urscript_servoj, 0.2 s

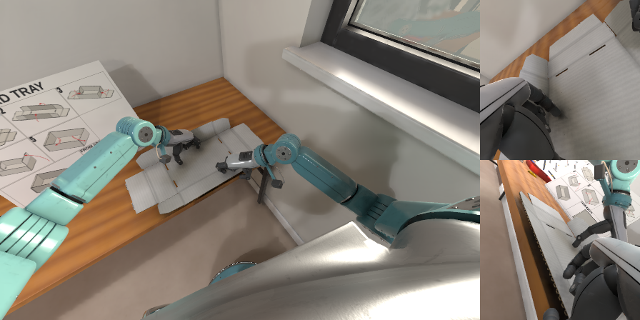R joints 16 31 -24 114 55 -58 -29, 438 -111 7, 13 22 -97, 50 83 25, 29, tips 16 17 107, 16 78 108, 6 44 74. L joints 64 15 -64 70 61 -55 -13, 579 8 16, 0 0 -100, -54 84 0, 50, tips 16 -3 124, 15 -92 125, 6 -43 74. Torso joints 263. Base. Camera 150 -26 527, 53 -21 -82, -37 -93 0
servoj([0.2807, 0.5377, -0.4179, 1.9915, 0.9680, -1.0205, -0.5105]) # right
rq_move(178) # right
set_thumb([0.016, 0.017, 0.107]) # right
set_index([0.016, 0.078, 0.108]) # right
set_middle([0.006, 0.044, 0.074]) # right
servoj([1.1230, 0.2570, -1.1180, 1.2247, 1.0598, -0.9607, -0.2213]) # left
rq_move(123) # left
set_thumb([0.016, -0.003, 0.124]) # left
set_index([0.015, -0.092, 0.125]) # left
set_middle([0.006, -0.043, 0.074]) # left
set_torso([0.263])
set_base([0.000, 0.000, 0.0000])

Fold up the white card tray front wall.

servoj([0.3261, 0.5160, -0.4299, 1.9473, 0.9693, -1.0286, -0.5134]) # right
rq_move(176) # right
set_thumb([0.016, 0.016, 0.107]) # right
set_middle([0.006, 0.044, 0.075]) # right
servoj([1.1046, 0.2487, -1.1241, 1.1945, 1.0567, -0.9325, -0.2397]) # left
rq_move(162) # left
set_thumb([0.015, -0.011, 0.124]) # left
set_index([0.015, -0.095, 0.125]) # left
set_middle([0.007, -0.043, 0.074]) # left
set_torso([0.262])
set_base([0.000, 0.000, -0.0001])
